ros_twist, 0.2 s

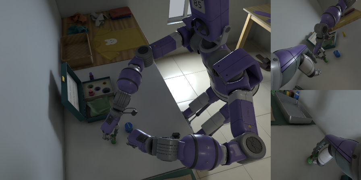R 645 143 61, 0 0 -100, 87 49 0, 9, tips 15 33 124, 24 54 125, 6 61 125, -10 40 61. L 555 289 188, 15 -21 -97, -55 79 -26, 13, tips 15 -27 124, 15 -67 126, 6 -44 74, -10 -40 66. Base. Camera 640 713 971, -15 -68 -72, -96 27 -5

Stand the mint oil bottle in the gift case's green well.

right_twist: {linear: {x: 0.000, y: 0.000, z: 0.000}, angular: {x: 0.00, y: 0.00, z: 0.00}}
right_gripper: {position: 0.000}
right_thumb: {thumb_x: 0.000, thumb_y: 0.000, thumb_z: 0.000}
right_index: {index_x: 0.000, index_y: 0.000, index_z: 0.000}
right_middle: {middle_x: 0.000, middle_y: 0.000, middle_z: 0.000}
right_ring: {ring_x: 0.000, ring_y: 0.000, ring_z: -0.012}
left_twist: {linear: {x: 0.000, y: 0.000, z: 0.000}, angular: {x: 0.00, y: 0.00, z: 0.00}}
left_gripper: {position: 0.014}
left_thumb: {thumb_x: 0.000, thumb_y: 0.000, thumb_z: 0.000}
left_index: {index_x: 0.000, index_y: 0.000, index_z: 0.000}
left_middle: {middle_x: 0.000, middle_y: 0.000, middle_z: 0.000}
left_ring: {ring_x: 0.000, ring_y: 0.000, ring_z: 0.000}
cmd_vel: {linear: {x: 0.000, y: 0.000}, angular: {z: 0.00}}
